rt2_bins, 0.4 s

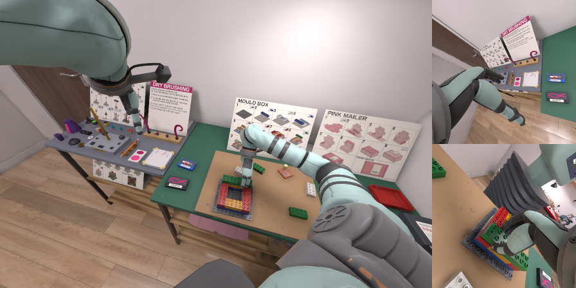R 340 -355 76, 0 0 -100, -71 70 0, 27, tips 14 19 104, 18 58 105, 3 59 105. L 475 -43 397, 0 0 -100, -100 0 0, 81, tips 13 10 103, 18 -89 104, 3 -90 105. Base. Camera 120 -47 599, 62 -41 -67, -52 -85 5

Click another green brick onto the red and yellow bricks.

0 128 128 124 128 128 128 221 130 145 120 127 117 124 129 122 125 128 128 128 128 128 128 0 128 128 128 128 128 128 128 128 128 128 128 128
